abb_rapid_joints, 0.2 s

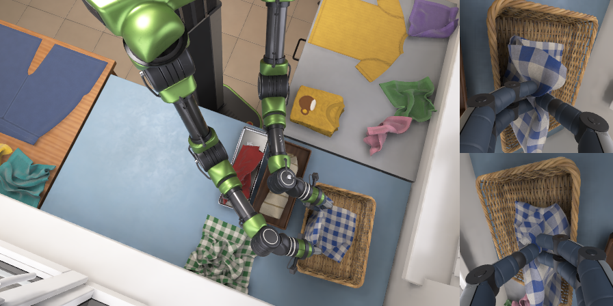R joints 14 24 80 58 -55 126, 747 -250 165, 44 35 -83, -74 -39 -55, 0, tips 0 -5 142, 12 8 145, -12 8 145. L joints -43 33 65 -69 -70 -101, 678 -116 164, 53 16 -83, 74 39 55, 0, tips 0 7 142, 12 -8 145, -12 -8 145. Torso joints 620. Base. Camera 475 -398 1268, -16 17 -97, 72 70 1
T_ROB_R: MoveAbsJ [14.5,24.5,79.7,58.3,-55.5,125.7], vmax, fine, tool0;
T_ROB_R: g_MoveTo 0.0;
T_ROB_R: Set_thumb [0.0,-5.4,142.2];
T_ROB_R: Set_index [11.5,8.2,144.8];
T_ROB_R: Set_middle [-11.5,7.6,144.9];
T_ROB_L: MoveAbsJ [-43.2,33.4,65.1,-68.8,-70.0,-100.6], vmax, fine, tool0;
T_ROB_L: g_MoveTo 0.0;
T_ROB_L: Set_thumb [0.0,6.7,142.2];
T_ROB_L: Set_index [11.5,-7.9,144.6];
T_ROB_L: Set_middle [-11.5,-8.5,144.9];
Set_torso [619.7];
Set_base [0.0,0.0,0.0];

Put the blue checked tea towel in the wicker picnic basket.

T_ROB_R: MoveAbsJ [14.1,24.9,79.0,58.3,-55.0,125.7], vmax, fine, tool0;
T_ROB_R: Set_thumb [0.0,7.8,135.3];
T_ROB_R: Set_index [11.5,-3.7,139.4];
T_ROB_R: Set_middle [-11.5,-4.2,139.7];
T_ROB_L: MoveAbsJ [-42.9,33.8,64.4,-68.9,-69.6,-100.3], vmax, fine, tool0;
T_ROB_L: Set_thumb [0.0,-6.9,135.3];
T_ROB_L: Set_index [11.5,3.5,139.3];
T_ROB_L: Set_middle [-11.5,3.6,139.5];
Set_base [0.0,0.1,0.0];
